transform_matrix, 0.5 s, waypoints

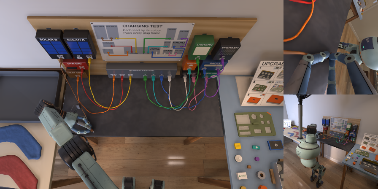R 366 331 781, -18 -79 -59, -92 -8 39, 4, tips 0 -12 146, 3 2 142, -9 10 146. Base. Camera 178 31 1877, 35 2 -94, 9 -100 1
matrix: 0.353 -0.917 -0.183 0.366 -0.612 -0.078 -0.787 0.331 0.708 0.390 -0.589 0.781; gripper: 0.004; thumb: 0.000 -0.012 0.146; index: 0.003 0.002 0.142; middle: -0.009 0.010 0.146
base: 0.000 0.000 0.000

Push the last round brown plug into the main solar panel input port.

matrix: 0.357 -0.916 -0.185 0.373 -0.610 -0.079 -0.788 0.326 0.707 0.394 -0.587 0.787; gripper: 0.000; thumb: 0.000 -0.006 0.143; index: 0.002 0.001 0.142; middle: -0.001 0.001 0.141
